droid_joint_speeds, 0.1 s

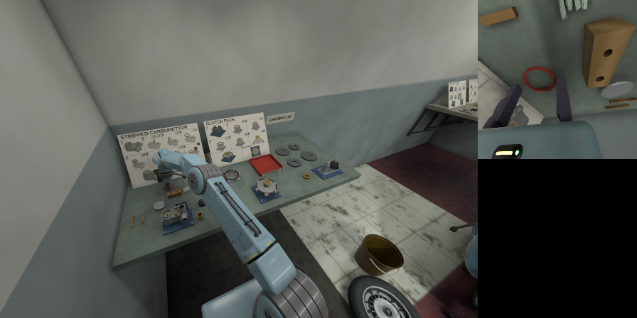R joints -13 71 24 40 -39 81 -87, 725 277 823, -1 15 -99, -100 -1 0, 60. Torso joints 465. Camera 20 152 1467, 74 -31 -60, -38 -92 0

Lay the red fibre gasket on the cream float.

[0.02, -0.02, 0.01, 0.10, 0.02, -0.10, 0.05, 0.17, 0.000]
